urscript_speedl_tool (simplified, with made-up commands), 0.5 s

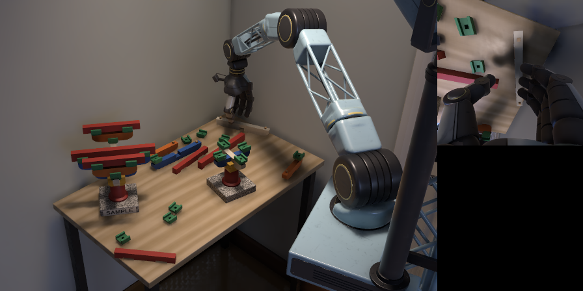R 88 1143 1921, 2 100 -1, 49 0 87, 48, tips 0 -43 176, 30 28 178, 0 28 178, -30 29 178. Camera 1226, 1 56 83, 100 -1 0

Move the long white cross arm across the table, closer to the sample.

speedl(in_tool([0.020, 0.038, 0.027, 0.00, 0.04, -0.19]), a=5)
rq_move(211)
set_thumb([0.000, 0.019, -0.002])
set_index([0.000, -0.009, -0.001])
set_middle([0.000, -0.009, -0.002])
set_ring([0.000, -0.010, -0.002])
